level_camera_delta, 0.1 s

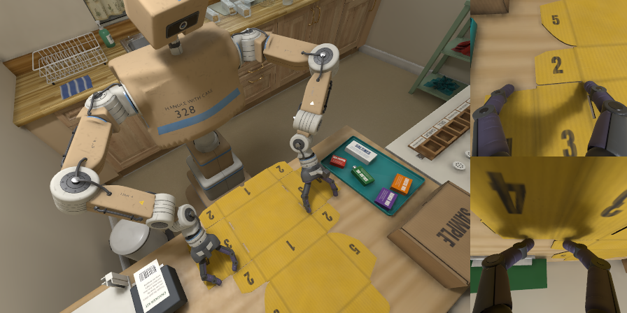R -115 742 97, 46 72 -52, 79 -7 60, 44, tips 0 -31 146, 0 30 147. L 234 741 327, 29 73 -62, -87 -7 -48, 110, tips 0 64 146, 0 -63 147. Base. Camera 1609, -9 80 60, 99 12 0

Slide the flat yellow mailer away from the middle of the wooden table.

R497504503502500500501t500499500i500500500 L498503503500500502499t500500500i500501500 B500500500
